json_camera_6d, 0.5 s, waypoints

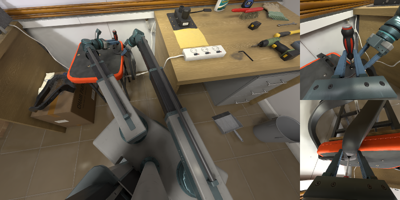R -234 -422 907, -63 15 76, -27 87 -40, 47. L -271 -473 828, 59 -49 64, 78 56 -28, 20. Camera 1211, 0 -45 -89
{"right": {"position": [-0.234, -0.422, 0.907], "rotation": [0.723, 0.461, 0.514, -0.273, 0.875, -0.400], "gripper": 0.047}, "left": {"position": [-0.271, -0.473, 0.828], "rotation": [0.218, -0.668, -0.712, 0.779, 0.558, -0.285], "gripper": 0.020}}

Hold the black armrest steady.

{"right": {"position": [-0.233, -0.423, 0.908], "rotation": [0.714, 0.480, 0.509, -0.294, 0.866, -0.405], "gripper": 0.038}, "left": {"position": [-0.272, -0.472, 0.828], "rotation": [0.336, -0.500, -0.798, 0.253, 0.864, -0.435], "gripper": 0.000}}
